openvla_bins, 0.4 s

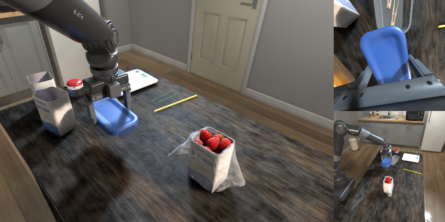R -161 8 649, -2 82 57, 76 -36 54, 97. Camera 483, 2 -82 -57

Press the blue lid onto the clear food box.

103 84 180 127 149 142 220
